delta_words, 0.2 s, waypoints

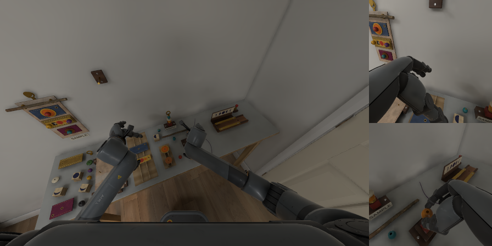R 34 610 436, -42 86 28, 68 10 73, 10, tips 17 27 123, 25 62 125, 6 45 63, -14 43 56. L -268 495 370, 27 76 59, 84 11 -52, 96, tips 17 13 122, 29 -106 123, 6 -107 125, -18 -107 121. Base. Head 0 50. Camera 729, 0 77 64, 100 0 0

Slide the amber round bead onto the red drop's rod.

R down 20 close 10t503511497i499489497m500500500r500500500 L right 0t500500500m500500500r500500500 B500500500 E501499
